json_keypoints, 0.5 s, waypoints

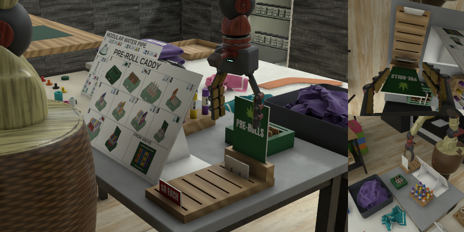R 551 -58 177, 7 3 -100, -41 91 0, 98. Base. Camera -61 -1024 598, 39 85 -35, 91 -42 0
{"arm": {"points": [542.4, -61.6, 296.6, 575.1, -112.0, 177.1, 526.5, -4.8, 176.7]}, "base": [0.0, 0.0, 0.000]}

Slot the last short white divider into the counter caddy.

{"arm": {"points": [541.6, -59.2, 191.8, 564.9, -114.5, 72.4, 538.1, 0.0, 72.1]}, "base": [0.0, -0.1, 0.000]}
